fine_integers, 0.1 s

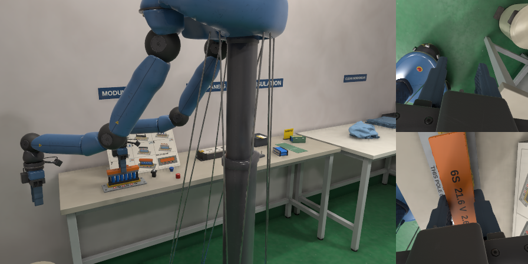R 547 -50 91, 0 0 -100, 81 -58 0, 33. L 551 415 132, -6 10 -99, 91 -39 -9, 40. Base. Camera -446 994 645, 45 -86 -25, -89 -46 -1
54716,-5025,9142,27933,14316,-17,3300,55090,41504,13169,-25283,-16591,-152,4042,0,0,0

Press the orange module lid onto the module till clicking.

54704,-5078,8899,27923,14316,-45,4600,55118,41495,13186,-25278,-16588,-153,4042,7,1,0
